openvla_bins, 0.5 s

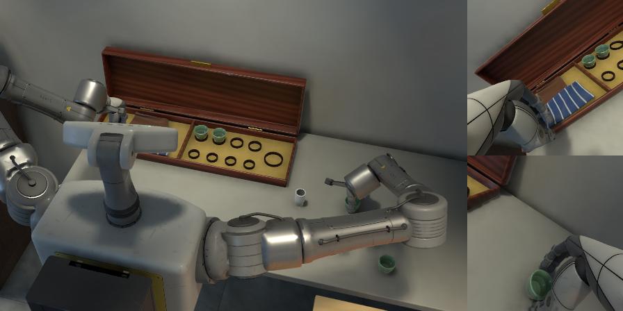R 369 138 1741, -2 69 72, 40 -65 64, 60, tips 12 13 134, 26 88 136, 7 89 136, -11 44 71. L -362 -79 1766, -4 76 65, -23 63 -74, 9, tips 17 -38 135, 24 -63 135, 6 -63 136, -11 -64 132. Base. Camera 1382, 2 -70 -72

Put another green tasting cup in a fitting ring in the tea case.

128 131 131 128 128 128 131 129 131 128 128 124 128 128 124 128 128 128 128 128 128 128 128 128 128 22 128 128 128 128 128 128 128 128 128 128 128 128 128 128 128
